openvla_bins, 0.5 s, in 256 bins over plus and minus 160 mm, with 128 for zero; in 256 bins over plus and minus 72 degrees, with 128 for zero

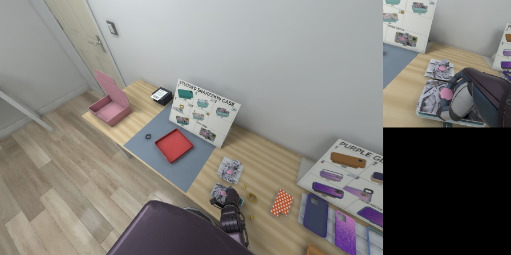R 152 315 649, -26 30 92, 76 -52 39, 12, tips 14 20 90, 15 53 92, 6 37 54, -8 34 49, -18 34 44. Base. Camera 771, 0 -60 -80

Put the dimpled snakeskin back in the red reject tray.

128 126 125 127 129 127 32 128 128 128 128 128 128 128 128 129 128 129 128 128 128 129 128 128 128
